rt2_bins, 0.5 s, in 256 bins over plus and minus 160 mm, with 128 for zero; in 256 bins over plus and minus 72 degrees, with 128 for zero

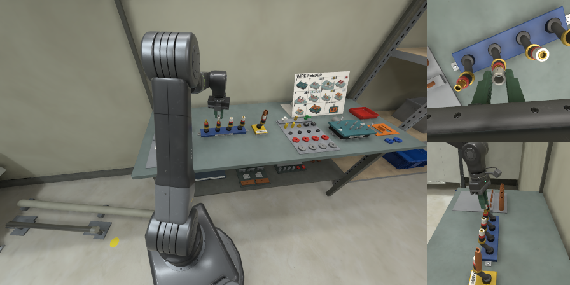R 490 -406 149, 14 -11 -98, -63 -77 0, 20. Base. Camera -98 -42 620, 62 -35 -70, -49 -87 0

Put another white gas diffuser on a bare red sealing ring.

0 130 127 124 129 130 128 255 128 128 128
